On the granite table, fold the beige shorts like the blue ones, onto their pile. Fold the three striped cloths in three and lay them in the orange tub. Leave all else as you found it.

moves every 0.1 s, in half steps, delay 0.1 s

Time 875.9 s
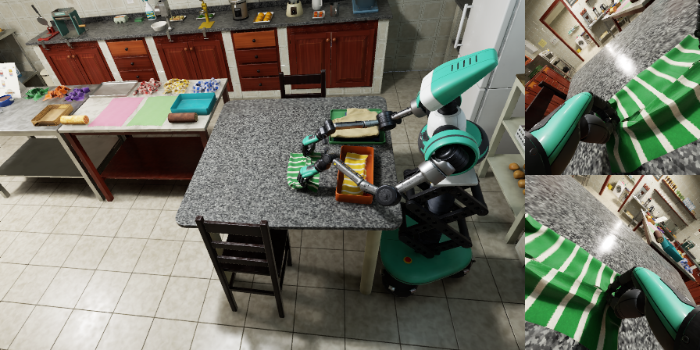C543 R526821634489599502402489519000t518550620i524560626m504552624r488550622l473553609e638788648 L519824578489599502598512482000t516446618i525446624m503442624r487447622l473445609e604788508

R501454498 L491454501501504498500t503488493i495507497m501508497r500501500l500501500
R500454500501500498500 L493454502501504498500t503491494r500501500
R500452500 L494452500501504498500t504491495i498510496l500501500
R501452498499500497500 L494454500i498511495r500501500l500501500
R501452498 L494452500499502497500m501507497
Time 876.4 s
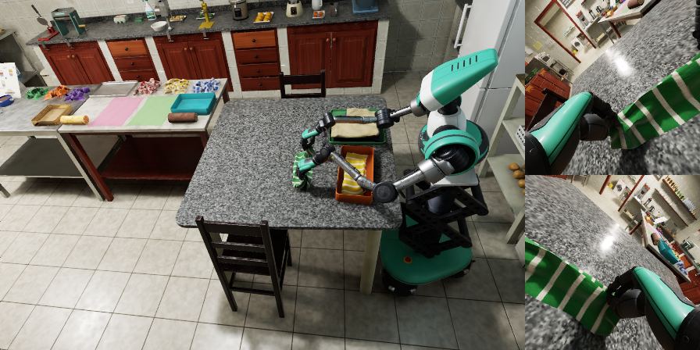C543 R526809634490600502402490519000t518550620i524560626m504552624r488550622l473553609e635785648 L517812578491600502597510479000t514437614i521452622m504447623r487448622l473446609e601783509

R501454498499500497500 L494454500499504497500t505491494r500501500l500501500
R501454498 L494452500i499512494
R501454496501502498500 L494454498499504497500
R501452496501502498500 L494452498
R501452498 L496454499e485472501
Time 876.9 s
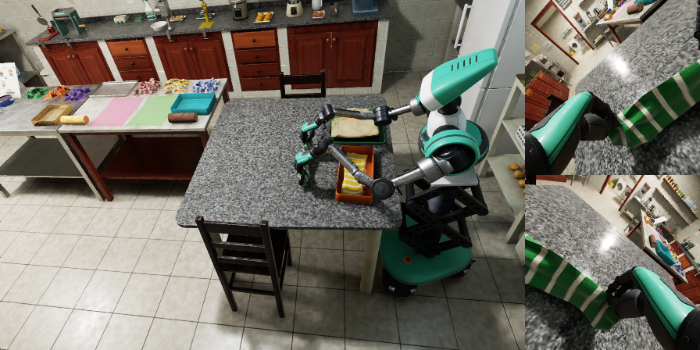C543 R526799634492600502402492519000t518550620i524560626m504552624r488550622l473553609e632780648 L515801578492600502597508477000t513437614i521452622m503446624r487449622l473447609e597778511

R501452498499500497500 L498454499501502498500
R501454496499500496500 L499452497499504497500
R501452496 L499452497
R503454497499500497500 L499454496499502497500
R503454497499500497500 L501454496
